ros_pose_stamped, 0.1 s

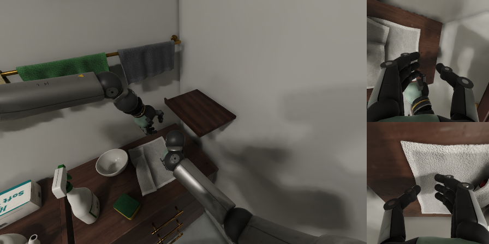R 575 -20 43, 24 6 -97, -43 90 -5, 29, tips 0 -25 145, 23 22 147, 0 22 147, -23 22 147. L 662 44 229, 38 -32 -87, 41 -78 47, 34, tips 0 26 145, 23 -25 147, 0 -25 147, -23 -25 147. Base. Head -8 42. Camera 138 -11 706, 73 -10 -67, -14 -99 0
right_pose: {position: {x: 0.5749, y: -0.0197, z: 0.0427}, orientation: {x: -0.224, y: 0.967, z: 0.002, w: 0.125}}
right_gripper: {position: 0.0292}
right_thumb: {thumb_x: 0.0000, thumb_y: -0.0245, thumb_z: 0.1452}
right_index: {index_x: 0.0230, index_y: 0.0225, index_z: 0.1468}
right_middle: {middle_x: 0.0000, middle_y: 0.0223, middle_z: 0.1466}
right_ring: {ring_x: -0.0230, ring_y: 0.0221, ring_z: 0.1467}
left_pose: {position: {x: 0.6617, y: 0.0440, z: 0.2290}, orientation: {x: 0.932, y: 0.255, z: 0.149, w: 0.211}}
left_gripper: {position: 0.0336}
left_thumb: {thumb_x: 0.0000, thumb_y: 0.0263, thumb_z: 0.1449}
left_index: {index_x: 0.0230, index_y: -0.0248, index_z: 0.1468}
left_middle: {middle_x: 0.0000, middle_y: -0.0250, middle_z: 0.1467}
left_ring: {ring_x: -0.0230, ring_y: -0.0250, ring_z: 0.1466}
base: {forward: 0.0000, left: 0.0000, turn_left: 0.000}
head: {pan: -0.140, tilt: 0.732}

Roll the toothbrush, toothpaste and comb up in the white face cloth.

right_pose: {position: {x: 0.5749, y: -0.0197, z: 0.0427}, orientation: {x: -0.223, y: 0.967, z: 0.002, w: 0.125}}
right_gripper: {position: 0.0290}
right_thumb: {thumb_x: 0.0000, thumb_y: -0.0242, thumb_z: 0.1445}
right_index: {index_x: 0.0230, index_y: 0.0226, index_z: 0.1469}
right_middle: {middle_x: 0.0000, middle_y: 0.0225, middle_z: 0.1471}
right_ring: {ring_x: -0.0230, ring_y: 0.0216, ring_z: 0.1465}
left_pose: {position: {x: 0.6674, y: 0.0460, z: 0.2033}, orientation: {x: 0.937, y: 0.253, z: 0.141, w: 0.195}}
left_gripper: {position: 0.0340}
left_thumb: {thumb_x: 0.0000, thumb_y: 0.0265, thumb_z: 0.1448}
left_index: {index_x: 0.0230, index_y: -0.0249, index_z: 0.1467}
left_middle: {middle_x: 0.0000, middle_y: -0.0248, middle_z: 0.1466}
left_ring: {ring_x: -0.0230, ring_y: -0.0251, ring_z: 0.1465}
